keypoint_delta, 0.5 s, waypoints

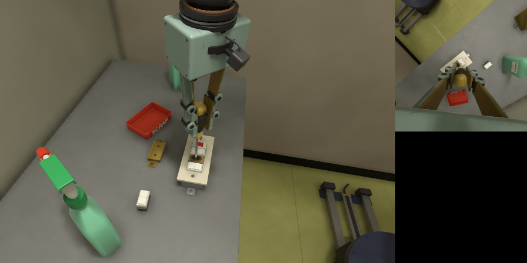R 25 387 380, 0 100 1, -83 1 -56, 31. Base. Camera 631, 4 74 67, 100 -5 0

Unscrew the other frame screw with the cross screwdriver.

R490500472480501464524501529 B500500500
